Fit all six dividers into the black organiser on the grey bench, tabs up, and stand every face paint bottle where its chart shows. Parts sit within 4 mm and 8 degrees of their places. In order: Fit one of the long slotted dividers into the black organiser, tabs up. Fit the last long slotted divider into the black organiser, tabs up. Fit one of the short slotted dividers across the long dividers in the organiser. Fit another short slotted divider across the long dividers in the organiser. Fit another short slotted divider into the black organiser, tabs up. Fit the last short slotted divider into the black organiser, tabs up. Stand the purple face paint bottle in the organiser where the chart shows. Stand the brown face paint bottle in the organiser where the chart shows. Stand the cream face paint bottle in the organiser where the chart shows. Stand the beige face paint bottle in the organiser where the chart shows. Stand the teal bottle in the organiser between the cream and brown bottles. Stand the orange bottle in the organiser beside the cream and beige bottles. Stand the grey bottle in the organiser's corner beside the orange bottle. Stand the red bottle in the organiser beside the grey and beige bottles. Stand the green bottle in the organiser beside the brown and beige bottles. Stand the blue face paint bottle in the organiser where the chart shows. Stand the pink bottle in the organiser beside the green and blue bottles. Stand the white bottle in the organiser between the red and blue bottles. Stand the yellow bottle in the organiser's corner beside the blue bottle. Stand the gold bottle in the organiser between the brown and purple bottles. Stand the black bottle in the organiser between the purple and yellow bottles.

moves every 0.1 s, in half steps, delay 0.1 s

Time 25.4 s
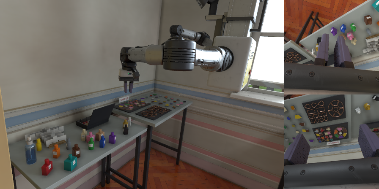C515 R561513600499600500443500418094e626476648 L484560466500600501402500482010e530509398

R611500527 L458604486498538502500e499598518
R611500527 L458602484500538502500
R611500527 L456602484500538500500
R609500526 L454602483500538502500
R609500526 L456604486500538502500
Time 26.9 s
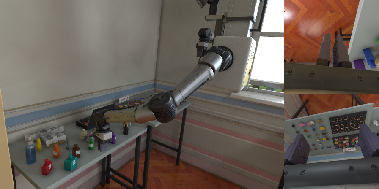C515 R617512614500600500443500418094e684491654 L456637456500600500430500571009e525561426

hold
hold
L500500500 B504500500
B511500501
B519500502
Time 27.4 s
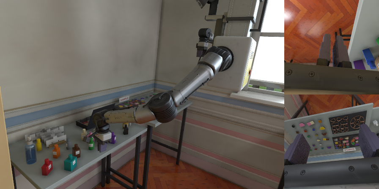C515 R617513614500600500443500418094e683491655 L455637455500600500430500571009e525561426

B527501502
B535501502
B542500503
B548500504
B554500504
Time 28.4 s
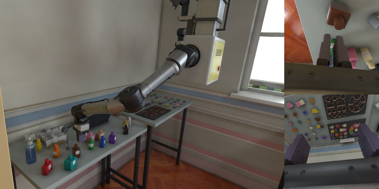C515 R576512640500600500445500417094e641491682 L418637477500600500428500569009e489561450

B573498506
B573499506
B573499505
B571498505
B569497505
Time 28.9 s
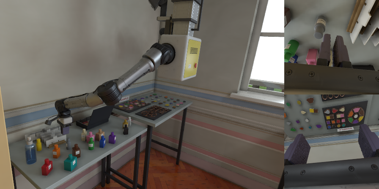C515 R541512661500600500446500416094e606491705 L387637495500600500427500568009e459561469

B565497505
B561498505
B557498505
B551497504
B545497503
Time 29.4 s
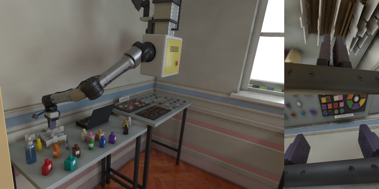C515 R511512680500600500448500415094e575491725 L360637511500600500425500566009e432561486

B538498503
B531499503
B523499502
hold
hold
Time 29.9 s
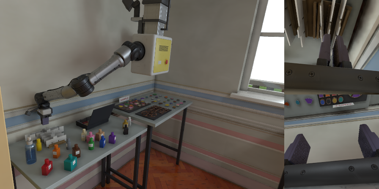C515 R495512691500600500449500414094e558491736 L345637520500600500425500566009e417561496

hold
hold
hold
hold
hold
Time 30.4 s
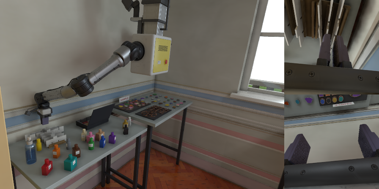C515 R494512691500600500449500414094e558491736 L345637521500600500425500566009e417561496

L489512504500498500500
L482526509
L486538510500498500500
L495546503
L500546500
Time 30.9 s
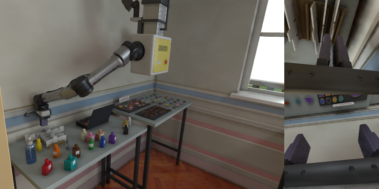C515 R494512691500600500449500414094e558491736 L342642522500600500424500565009e415564502

L500536500
L498520500
hold
L500500500
hold
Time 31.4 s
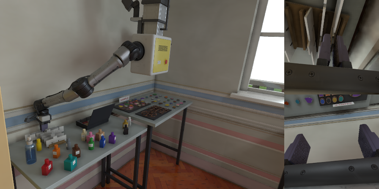C515 R494512691500600500449500414094e558491736 L342650522500600500424500565009e414567508

L500500500500500500491
L500500500
hold
hold
hold
hold
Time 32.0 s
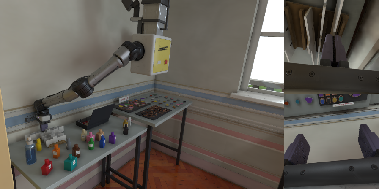C515 R494512691500600500449500414094e558491736 L342650522500600500424500565002e414567508

L500472500
L502442502
L517420509
L536420527500498498500
L561438546500496498500
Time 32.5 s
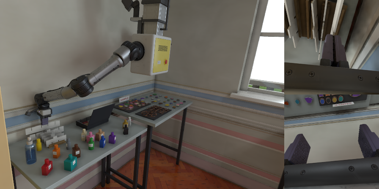C515 R494512691500600500449500414094e558491736 L344637524499600500424500564002e416563500

L578458561
L587476571500496498500
L588484575500496498500
L585488581502496498500
L580492584502496500500
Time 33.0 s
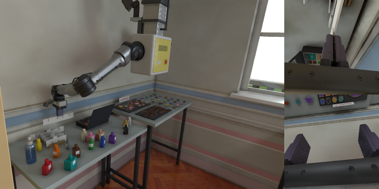C515 R494512691500600500449500414094e558491736 L365628541500600499421500562002e423559488

L573496591500496500500
L566500596500496498500
L559504598
L559508598500496500500
L563512597
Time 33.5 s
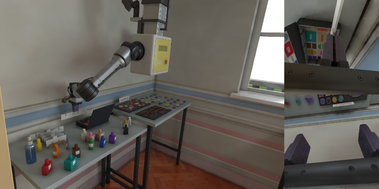C515 R494512691500600500449500414094e558491736 L383628565500600500419500559002e424567494

L566516594500496500500
L565524587
L564536583500496500500
L551548564
L535552543
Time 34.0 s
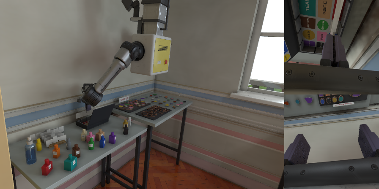C515 R494512691500600500449500414094e558491736 L400634588500600499417500556002e427580511

L517536519500498500500
hold
hold
hold
hold
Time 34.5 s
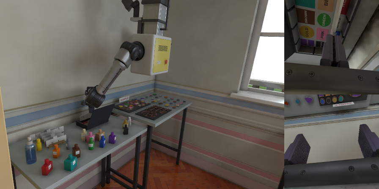C515 R494512691500600500449500414094e558491736 L403640592500600499417500555002e430584516

L498506498
L495510495
L497516495
L498520498
L502528500e513510506
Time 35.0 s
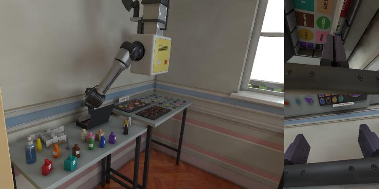C515 R494512691500600500449500414094e558491736 L402643591500600499417500555002e430585516

L500532500
L498530498502500498500
L497524493
L497522493
hold
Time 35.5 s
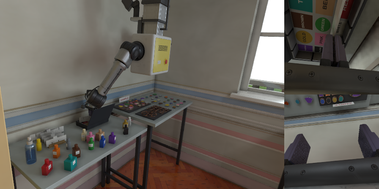C515 R494512691500600500449500414094e558491736 L402647592500600500417500556002e432586518

L497522493
hold
L497520493
L499508496500500500500
L500496498502500498500
L500486498507500495500
L500478500511500494500
L498482500511500494500
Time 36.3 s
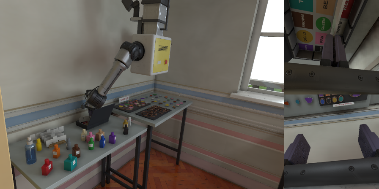C515 R494512691500600500449500414094e558491736 L403646592502600502417500556002e432586516

L500488500509500494500
L500492498
hold
L500500500
hold
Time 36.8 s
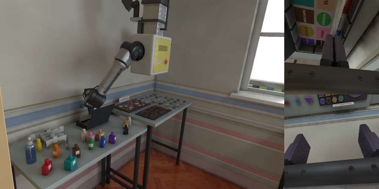C515 R494512691500600500449500414094e558491736 L402643592506599509417500556002e432584514

L500502502
L500508502
L500512500
L500510500
hold
hold
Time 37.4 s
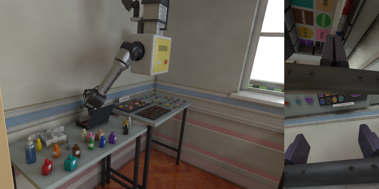C515 R494512691500600500449500414094e558491736 L402644592506599509417500556002e432585514

hold
L500512500
L500524498502500498500
L500528498
L498524498502500498500
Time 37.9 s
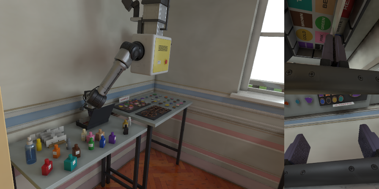C515 R494512691500600500449500414094e558491736 L402648592507599509417500556002e433585515

L498514500502500498500
hold
hold
hold
L500502500500500500512
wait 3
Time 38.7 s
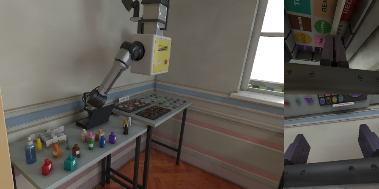C515 R494512691500600500449500414094e558491736 L402650592508599511417500556002e433586515

hold
hold
hold
hold
hold
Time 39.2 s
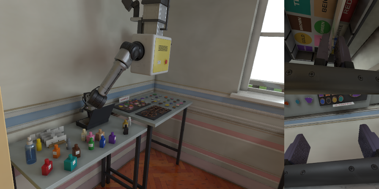C515 R494512691500600500449500414094e558491736 L402650592508599511417500556014e433586515

hold
hold
L498470498500500500496
L494444491
L470438464498502502500
L451452436496504501500
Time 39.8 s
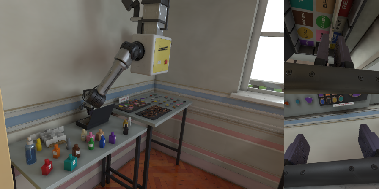C515 R494512691500600500449500414094e558491736 L401643590507599511417500556012e432584513

L438466417496504501500
L433480412498504502500
L431490412497504504500
L431496412495504503500e491466462
L431496412
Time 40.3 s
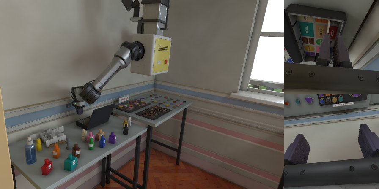C515 R494512691500600500449500414094e558491736 L384636569505600507419500559010e426573500

L433498412498504502500
L431496412497504504500
L431496412495504503500
L431498412495504503500
L431502412497504504500
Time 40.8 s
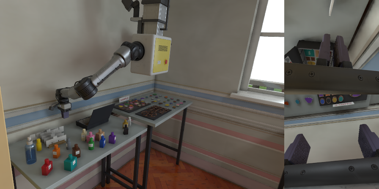C515 R494512691500600500449500414094e558491736 L366635545504600504421500562010e423564493

L431504412497504504500
L431506412495504503500
L432514414495504503500
L436522417497504504500
L449536434497504504500
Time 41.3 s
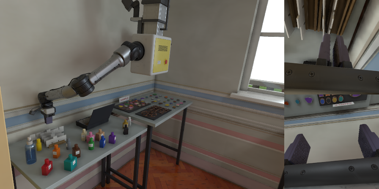C515 R494512691500600500449500414094e558491736 L348638522501600501424500565010e419560493

L464542453
L482532478
hold
hold
hold
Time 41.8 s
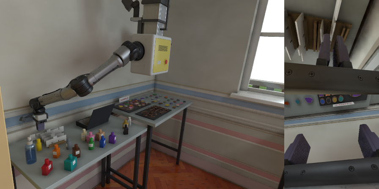C515 R494512691500600500449500414094e558491736 L342644513500600500425500566010e414563502

hold
hold
L500512502
L499522504
L499530506
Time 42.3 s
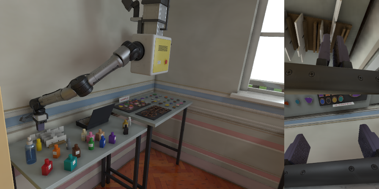C515 R494512691500600500449500414094e558491736 L342646513500600500425500566010e414563502

L500532502
L500528500
L500518500
L500510500
hold
